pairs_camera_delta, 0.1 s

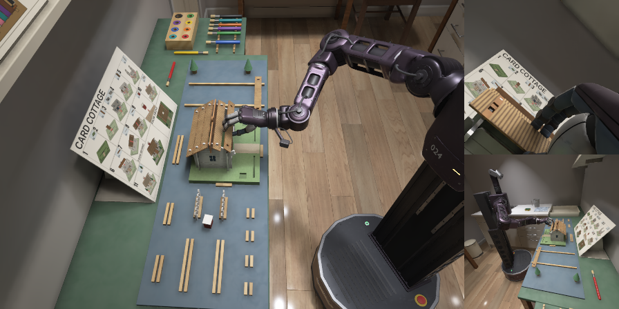R -6 -72 975, -73 39 57, -69 -46 -56, 22, tips 13 22 104, 20 57 105, 5 56 105, -8 35 48, -18 34 43. Base. Camera 877, -5 -60 -80

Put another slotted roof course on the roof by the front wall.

position x=+0 y=+0 z=+2 rotation rx=+0.0 ry=+0.1 rz=-0.1 grip=-15 thumb thumb_x=+1 thumb_y=+9 thumb_z=-3 index index_x=-1 index_y=-5 index_z=-1 middle middle_x=+0 middle_y=-5 middle_z=-2 ring ring_x=+0 ring_y=+0 ring_z=+0 little little_x=+0 little_y=+0 little_z=+0 | base forward=+0 left=+0 turn_left=+0.0
